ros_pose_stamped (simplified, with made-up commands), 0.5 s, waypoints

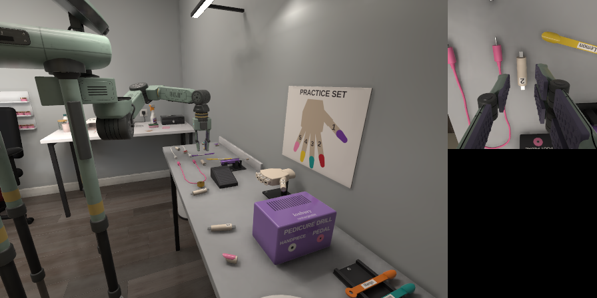R 600 -21 89, 0 0 -100, 95 -32 0, 30. Base. Camera 77 -891 397, 58 76 -30, 80 -60 1
pose: {position: {x: 0.5995, y: -0.0212, z: 0.0890}, orientation: {x: 0.811, y: 0.585, z: 0.000, w: 0.002}}
gripper: {position: 0.0301}
base: {forward: 0.0000, left: 0.0000, turn_left: 0.000}

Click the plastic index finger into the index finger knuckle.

pose: {position: {x: 0.6000, y: -0.0171, z: 0.0593}, orientation: {x: 0.800, y: 0.600, z: -0.001, w: 0.002}}
gripper: {position: 0.0308}
base: {forward: 0.0001, left: 0.0001, turn_left: 0.000}
